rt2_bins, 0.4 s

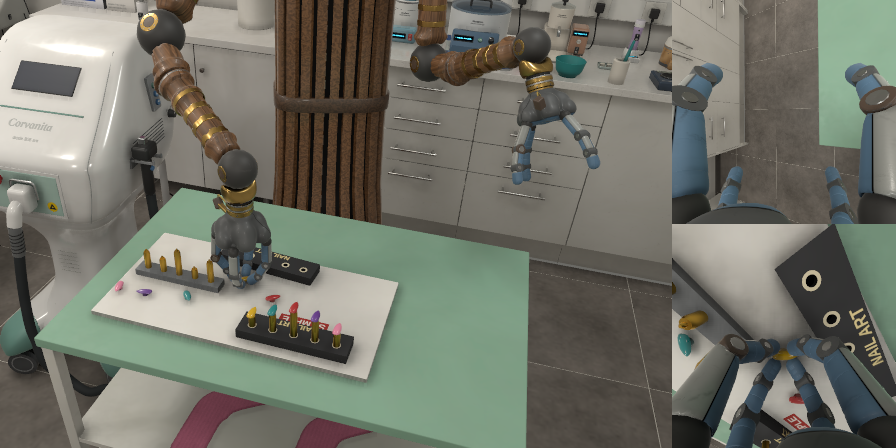R 658 -272 821, 0 0 -100, 26 96 0, 20, tips 0 -21 179, 20 0 179, 0 18 180, -19 0 180. L 624 439 1079, 54 19 -82, 31 -95 -2, 195, tips 0 110 179, 110 0 179, 0 -110 179, -110 0 179. Base. Camera 1797 -212 1721, -83 11 -55, 10 99 4

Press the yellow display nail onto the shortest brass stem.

0 128 124 158 128 128 132 251 128 132 127 127 129 126 128 127 126 130 128 126 128 128 128 128 128 128 0 128 128 128 128 128 128 128 128 128 128 128 128 128 128 128
